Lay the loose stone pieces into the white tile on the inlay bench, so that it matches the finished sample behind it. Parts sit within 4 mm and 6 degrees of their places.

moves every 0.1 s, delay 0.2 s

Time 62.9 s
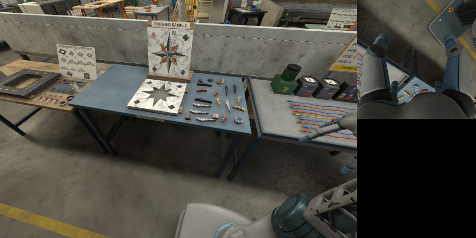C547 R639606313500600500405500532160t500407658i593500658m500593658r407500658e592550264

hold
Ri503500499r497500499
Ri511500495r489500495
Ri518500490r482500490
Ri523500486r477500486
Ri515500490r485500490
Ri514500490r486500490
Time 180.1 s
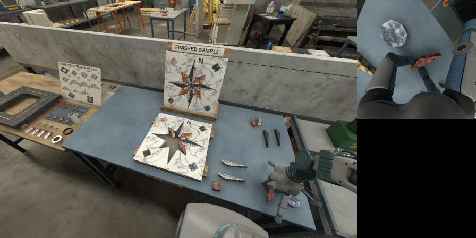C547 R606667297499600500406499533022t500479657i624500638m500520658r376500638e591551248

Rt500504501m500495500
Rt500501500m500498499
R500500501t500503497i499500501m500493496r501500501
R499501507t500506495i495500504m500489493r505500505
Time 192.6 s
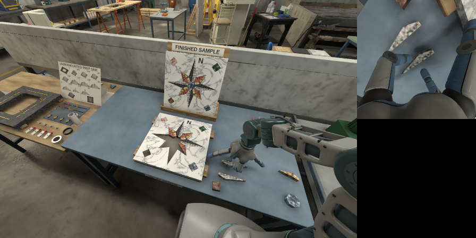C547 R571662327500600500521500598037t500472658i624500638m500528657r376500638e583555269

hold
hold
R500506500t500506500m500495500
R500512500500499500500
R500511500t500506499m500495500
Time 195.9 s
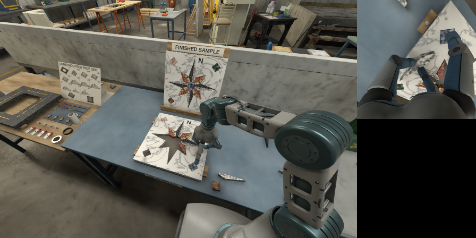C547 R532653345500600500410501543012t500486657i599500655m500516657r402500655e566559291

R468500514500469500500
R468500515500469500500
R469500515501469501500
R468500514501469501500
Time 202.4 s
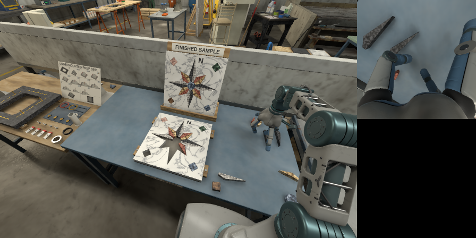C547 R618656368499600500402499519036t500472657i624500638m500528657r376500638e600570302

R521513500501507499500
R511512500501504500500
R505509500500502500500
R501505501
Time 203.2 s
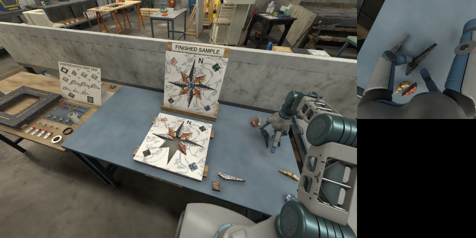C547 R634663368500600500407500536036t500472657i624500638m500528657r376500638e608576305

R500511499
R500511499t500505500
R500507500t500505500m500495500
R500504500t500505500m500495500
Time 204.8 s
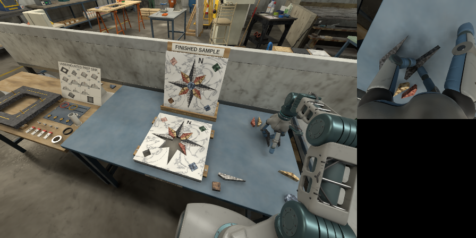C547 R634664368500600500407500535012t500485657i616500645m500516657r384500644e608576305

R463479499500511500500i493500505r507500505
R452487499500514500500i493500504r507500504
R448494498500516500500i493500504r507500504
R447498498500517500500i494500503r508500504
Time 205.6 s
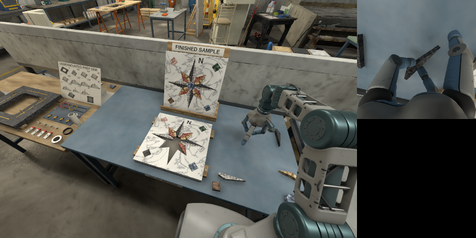C547 R599653367500600501426500568012t500485657i601500654m500516657r400500655e593565299

R446499499499516501500
R447500498500516501500
R446499498500517501500
R446500498500517501500
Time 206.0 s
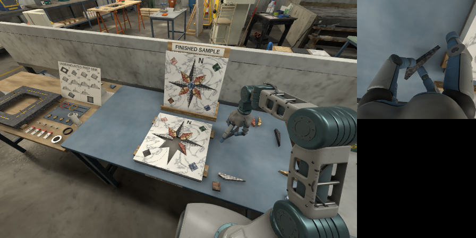C547 R576653367500600500446500584012t500485657i598500656m500516657r403500656e583562299

R446500498500517500500
R447500498500517500500e477503507
R446499498500516501500e478505507
R447499498500516501500
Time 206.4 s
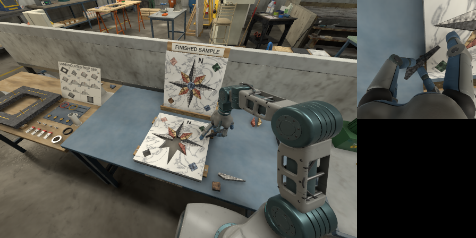C547 R552653366501600500469500595012t500485657i598500656m500516657r403500656e573561302

R447500499500517500500
R446500499500517500500
R446500498500517501500
R447499498500517501500
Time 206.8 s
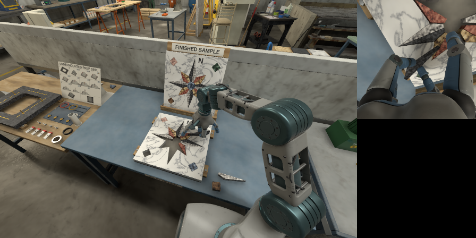C547 R529653366501600500494500600012t500485657i598500656m500516657r403500656e562563306

R447500498500517500500
R448501498500516500500
R449501498501516501500
R455502499501514501500e473513508
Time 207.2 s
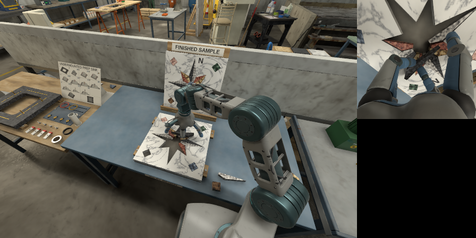C547 R505653365501600500519500598012t500485657i598500656m500516657r403500656e549566311

R461504499500512500500
R469506499500510500500
R477507499500507501500
R487507499500504501500
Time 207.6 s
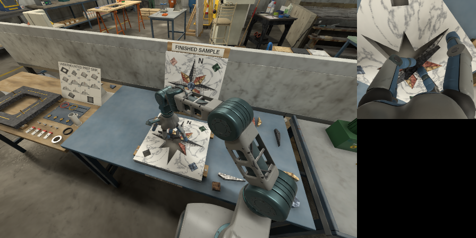C547 R486655365501600500539500592012t500485657i598500656m500516657r403500656e536571315

R495505500
R498503500501501500500
R499501500
hold
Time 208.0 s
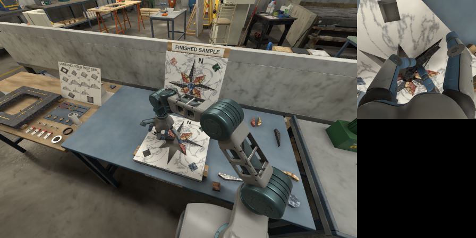C547 R481658365500600500544500590012t500485657i598500656m500516657r403500656e531573317

hold
R500501500
R500503500
R500505500
R500506500
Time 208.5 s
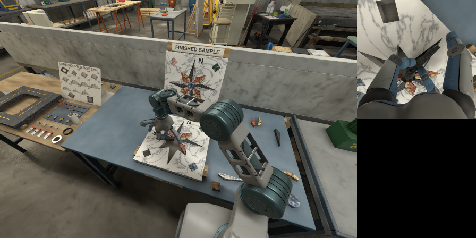C547 R481658365500600501545499589012t500485657i598500656m500516657r403500656e531573317

R497505501501499500500
R494503503501498500500
R493502504500498500500
R494502504
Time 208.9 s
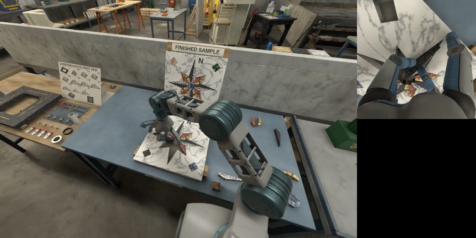C547 R481661366500600501544499590012t500485657i598500656m500516657r403500656e530574317

R497501502500499500500
hold
hold
R500499500
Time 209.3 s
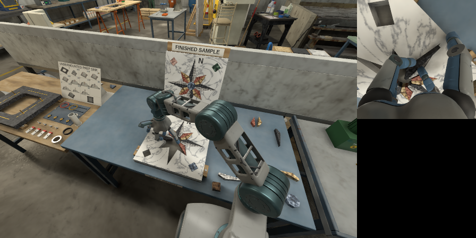C547 R478661367500600501542499591012t500485657i598500656m500516657r403500656e528576319

Rt500506497m500489494
Rt500502499m500496498
R500499500t500499500m500501500
R500498500t500497500m500503500
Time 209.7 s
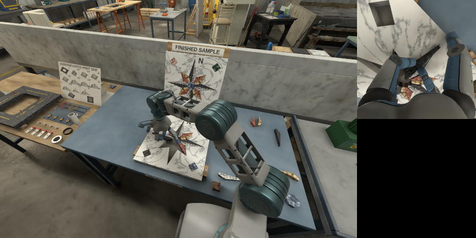C547 R478661367500600501542499591012t500485657i598500656m500516657r403500656e528576319

R500497500t500495500m500505500
R501494500t500489500i513500493m500510500r487500493
R504491499i517500490r482500490
R513490496i517500489r480500488
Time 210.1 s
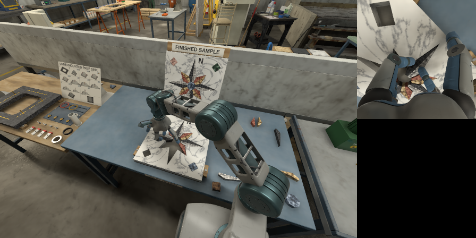C547 R478660367500600501542499591020t500481657i598500656m500520657r403500656e528575318

R525490492i514500490r486500490
R538492488i511500491r491500492
R547495485499500499500r493500494
R551498483i504500496
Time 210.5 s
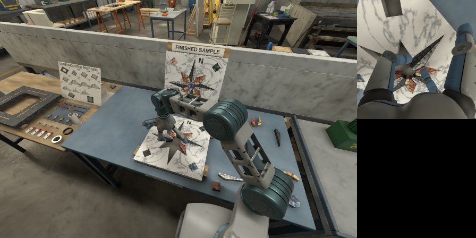C547 R486656365500600501542499591036t500473657i618500643m500527657r382500643e533572316

R552499483i502500498
R553499483499501499500
R553500483r499500499
R553500483499500498500e533490478
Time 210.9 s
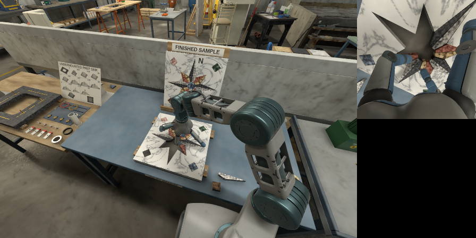C547 R508655357501600501542499591036t500473657i623500639m500528657r377500639e548564307

R553500483e531492475
R553500483499500499500
R553500483
R553500483499500499500
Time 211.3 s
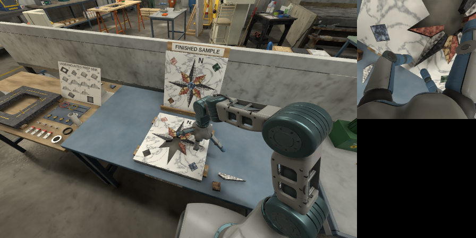C547 R531655349502600500542499591036t500473657i623500638m500528657r376500638e563559296

R553499483
R553499483499501499500
R553500483499501498500
R553500483
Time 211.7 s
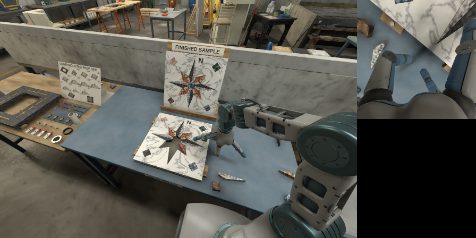C547 R554655341503600500542499591036t500473657i623500638m500528657r376500638e575555285

R553500483499500499500
R553500483499500499500
R553500484
R553500483
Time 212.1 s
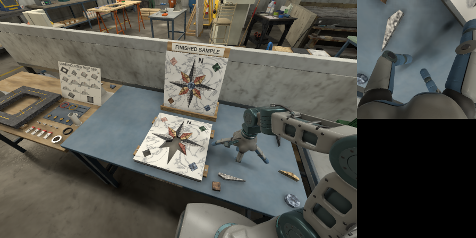C547 R577655333504600499542499591036t500473657i623500638m500528657r376500638e583553274

R553500483499501498500
R553500483
R552500483
R552501483499500499500
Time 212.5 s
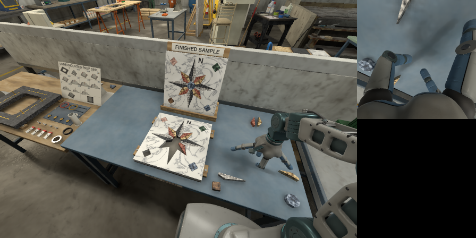C547 R600655325505600498543500590036t500473657i623500638m500528657r376500638e589552267

R551503484e515506494
R546506486
R539508486
R529511491500500498500
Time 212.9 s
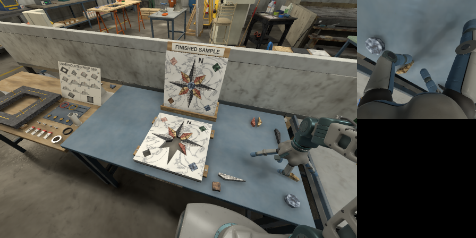C547 R623656318506600497543501590036t500473657i623500638m500528657r376500638e595553263

R520513495
R511512497
R505509499
hold
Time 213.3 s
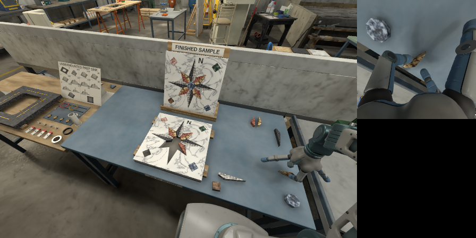C547 R634661314507600497543500591036t500473657i623500638m500528657r376500638e600555264

hold
R499500500
hold
R500501500t500504500m500496500
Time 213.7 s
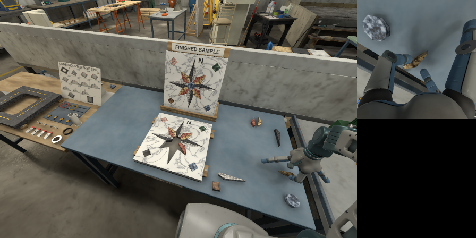C547 R635663314507600497543500591036t500473657i623500638m500528657r376500638e601556265

R500506500
R500511500m500496500
R500511500t500504500m500496500
R500507500m500496500
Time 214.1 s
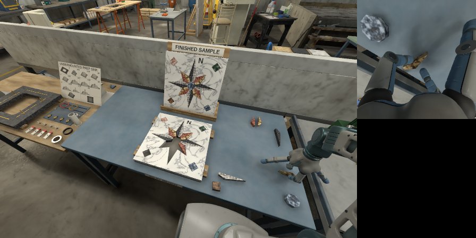C547 R635665314507600497543500590030t500476657i623500638m500525657r376500638e602556265

R500503500t500504500m500496500
Rt500504500m500496500
Rm500496500
Rt500504500m500496500
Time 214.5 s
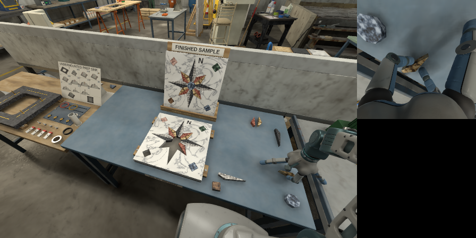C547 R635667314507600497543500590021t500480657i623500638m500520657r376500638e602557267

Rt500504500m500496500
Rt500504500m500496500
Rt500501499m500496498
Rt500504497i497500503m500491495r502500502
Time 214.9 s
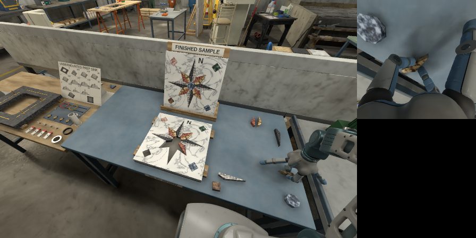C547 R635667314507600497543500590014t500484657i623500638m500517658r376500638e602557267

R500500500t500507495i494500505m500487492r506500505
R500498500t500508496i493500506r507500506
R500494500t500508496i493500505m500488494r507500506
R499489500i493500505r507500505
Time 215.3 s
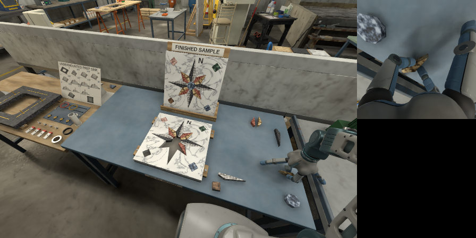C547 R635667314507600497543500590012t500484656i620500642m500515656r379500641e602557267

R497480501t500508496i493500505m500487494r507500505
R493473502499499501500i493500505r507500505
R478474506499496501500t500509496i493500505m500487493r507500505
R462479510500492501500i493500504r507500505
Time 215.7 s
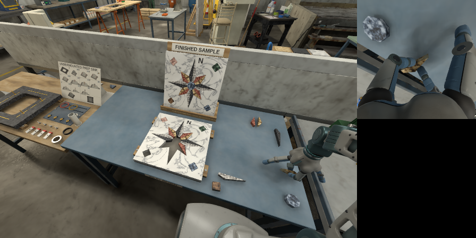C547 R634661314507600497542500591012t500484656i612500647m500515657r388500648e601556265

R452488513500490501500i493500504r505500503
R448495514499489501500i492500504r501500501
R447499515499489501500i493500504r497500498
R446500514499489502500
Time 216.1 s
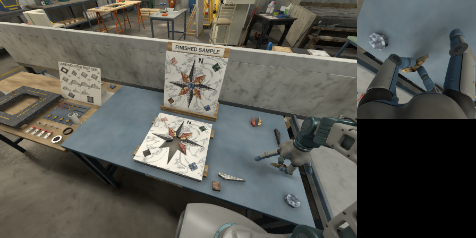C547 R618653319506600497531501595012t500484656i604500653m500515657r395500653e595552261

R446500514500489502500
R446500514500489502500
R446500514500489501500
R447500514499489501500
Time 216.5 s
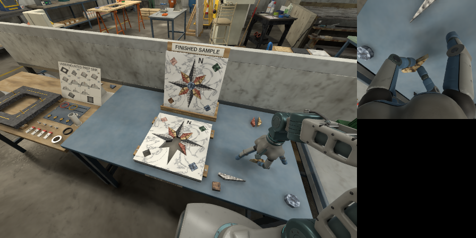C547 R597653324506600497517502599012t500484656i598500656m500515657r392500651e589551264

R447500514499489502500
R447500514500489502500e486504519
R447500514500488501500e483505519
R447499514500488501500e481506521
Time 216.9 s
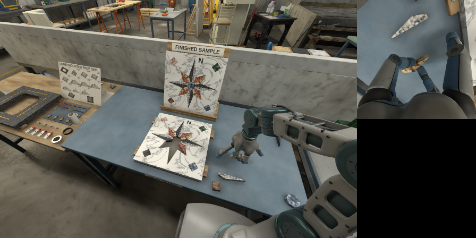C547 R571653332504600497498503600012t500484656i598500656m500515657r392500651e583552272

R447500514500489502500
R446500515501489502500
R446500515501489502500
R447500514500489501500
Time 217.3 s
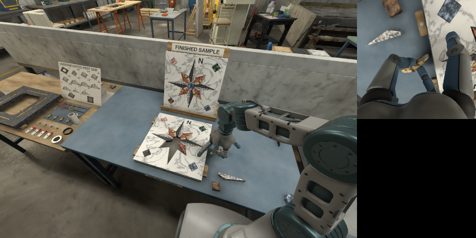C547 R547653338503600498481503598012t500484656i598500656m500515657r391500651e575554281

R448500514500489501500
R447500514500489502500
R447499513501489502500
R447500514501489501500
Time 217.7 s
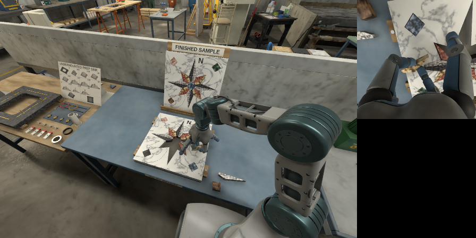C547 R524653345502600498465502593012t500484656i598500656m500515657r391500651e564557292

R447500514501489501500
R448501514501489501500e467516519
R454502512501490501500
R460504510500492501500
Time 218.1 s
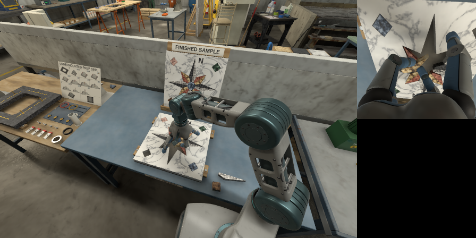C547 R501653351501600499449501586012t500484656i598500656m500515657r391500651e550562303

R468505509500493501500
R476506507501495501500
R486506503501497501500
R494506501
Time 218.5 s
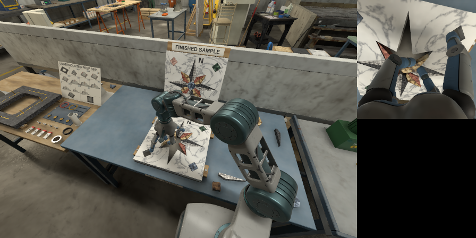C547 R485655356501600499439501580012t500484656i598500656m500515657r391500651e537568310

R498503501
hold
hold
R501501500501500501500
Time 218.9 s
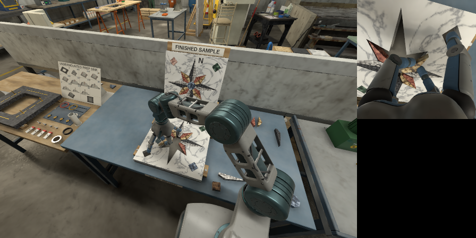C547 R482657357500600500438500578012t500484656i598500656m500515657r391500651e534570312

R501502501
R501505500
R500507500
R500507500
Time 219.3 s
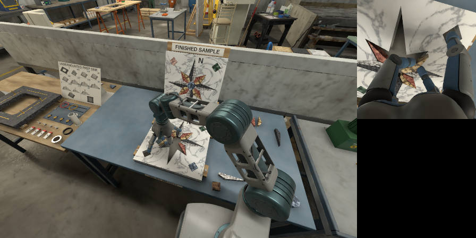C547 R482658357499600501438499578012t500484656i598500656m500515657r391500651e534570312

R501505500
R500503499
R499502499500499500500
hold
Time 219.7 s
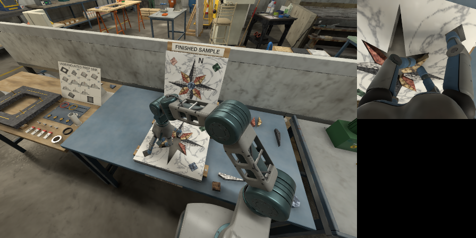C547 R482661357499600501438499578012t500484656i598500656m500515657r391500651e534571312

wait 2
Rt500506497m500490495
R500499500t500502499m500496498
R500498500t500499500m500501500
R500497500t500497500m500503500
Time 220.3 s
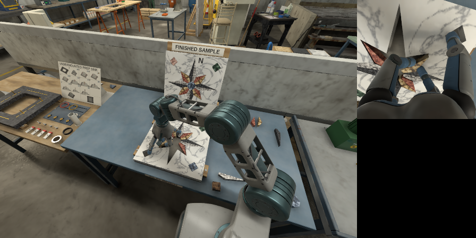C547 R482661357499600500437499578012t500484656i598500656m500515657r391500651e533571312

R501494500t500496500m500504500
R503491501500502500500t500497500i502500499r499500499
R513489504500508500500i514500492m500503500r492500494
R525490507500514500500t500498500i516500490m500503500r493500495
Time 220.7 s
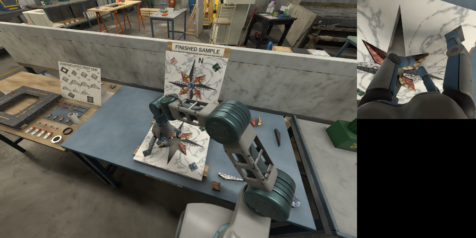C547 R482660357499600501437499578018t500481657i598500656m500518657r391500651e534570312

R539492510500521500500t500498501i516500490r494500495
R548496512499526500500i514500490r494500495
R552498513499529500500i511500491r493500494
R554499512500531500500r492500493e531497495
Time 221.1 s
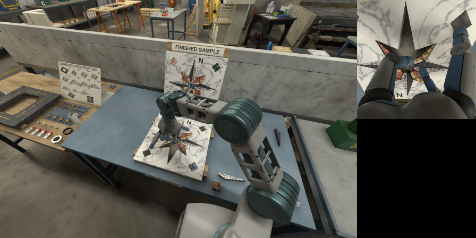C547 R489656359499600501450499587023t500479657i610500649m500521657r386500646e541567310

R555500510500532500500i504500496
R555500509500532500500
R554500509499532500500
R555500508499532500500
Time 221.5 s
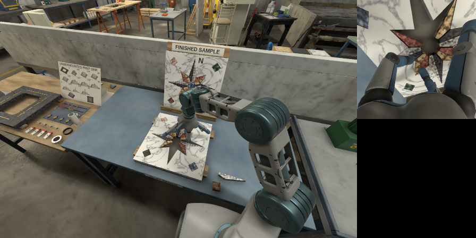C547 R515655364499600501499499600025t500478658i623500639m500522657r377500639e554565308

R556500509500531500500
R555500510500531499500
R554500510499531499500
R554500511500531500500
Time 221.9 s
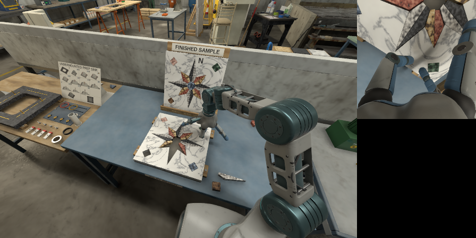C547 R540655368499600501546500589025t500478658i624500639m500522657r376500638e566563306

R554500513500531500500
R553500515500530500500
R553500517500529500500e522510508
R553500518500529500500
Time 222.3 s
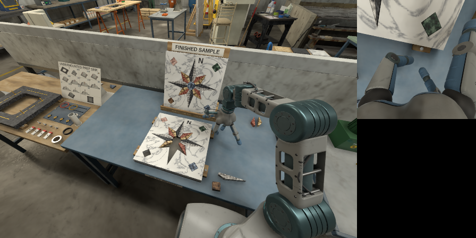C547 R563655372499600500582500558025t500478658i624500639m500522657r376500638e576563306

R553500519500528499500
R550500522500527499500
R549501524500526500500
R549501525500525500500
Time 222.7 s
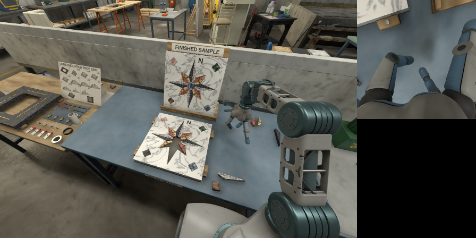C547 R584655379499600500598501522025t500478658i624500639m500522657r376500638e585568311

R548502527500524499500
R545504528501523499500
R540507526501520499500
R534509523500516499500
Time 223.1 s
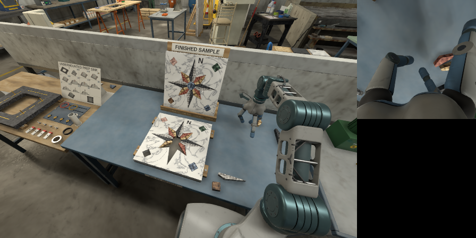C547 R608656390499600499598501478025t500478658i624500639m500522657r376500638e593576322

R525511519500512499500
R518512515501508499500
R510511508501505500500
R504508504
